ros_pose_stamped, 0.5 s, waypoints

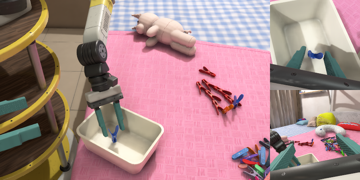R 516 -14 880, 23 97 -7, 95 -21 22, 110. L 446 251 570, 50 -14 -86, -27 -96 0, 50. Camera 952 -124 1298, -55 51 -66, 68 73 0
right_pose: {position: {x: 0.5158, y: -0.0138, z: 0.8804}, orientation: {x: -0.520, y: -0.515, z: -0.577, w: 0.363}}
right_gripper: {position: 0.1100}
left_pose: {position: {x: 0.4463, y: 0.2514, z: 0.5704}, orientation: {x: 0.954, y: -0.132, z: 0.265, w: 0.037}}
left_gripper: {position: 0.0497}

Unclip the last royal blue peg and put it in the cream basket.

right_pose: {position: {x: 0.5158, y: -0.0135, z: 0.8804}, orientation: {x: -0.520, y: -0.515, z: -0.577, w: 0.362}}
left_pose: {position: {x: 0.4573, y: 0.2838, z: 0.6125}, orientation: {x: 0.953, y: -0.154, z: 0.260, w: 0.019}}
left_gripper: {position: 0.0499}
